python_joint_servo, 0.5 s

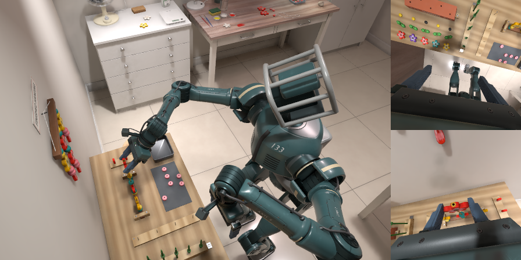R joints 89 37 -75 92 54 -78 -124, 638 -174 259, 71 0 -71, -2 -100 -2, 55. L joints 130 43 -98 94 121 -107 54, 416 206 369, 0 0 -100, 0 -100 0, 110. Torso joints 352. Base. Camera 633 484 1165, -27 -59 -76, -91 40 0
right.servo_j([1.562, 0.649, -1.308, 1.613, 0.939, -1.361, -2.168])
right.gripper.move(0.055)
left.servo_j([2.265, 0.751, -1.704, 1.648, 2.112, -1.871, 0.948])
left.gripper.move(0.110)
torso.move(0.352)
base.move(0.000, 0.000, 0.000)

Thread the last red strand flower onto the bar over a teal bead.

right.servo_j([1.452, 0.671, -1.363, 1.647, 0.834, -1.265, -2.098])
right.gripper.move(0.045)
left.servo_j([2.261, 0.756, -1.706, 1.659, 2.108, -1.864, 0.951])
torso.move(0.356)
